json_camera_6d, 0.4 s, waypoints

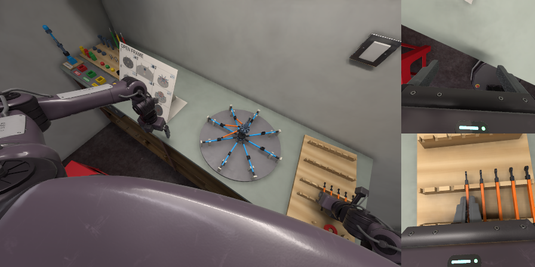R 523 264 642, 27 -1 96, 88 41 -24, 4. L -220 -3 762, 0 51 86, 96 23 -13, 110. Base. Camera 1484, 0 -51 -86
{"right": {"position": [0.523, 0.264, 0.642], "rotation": [0.393, -0.912, -0.121, 0.880, 0.411, -0.239], "gripper": 0.004}, "left": {"position": [-0.220, -0.003, 0.762], "rotation": [0.264, -0.831, 0.489, 0.965, 0.226, -0.135], "gripper": 0.110}, "base": [0.000, 0.000, 0.000]}

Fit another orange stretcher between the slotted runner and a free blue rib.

{"right": {"position": [0.523, 0.255, 0.630], "rotation": [0.391, -0.913, -0.115, 0.882, 0.407, -0.238], "gripper": 0.000}, "left": {"position": [-0.220, -0.003, 0.762], "rotation": [0.264, -0.832, 0.489, 0.965, 0.226, -0.135], "gripper": 0.110}, "base": [0.000, 0.000, 0.000]}
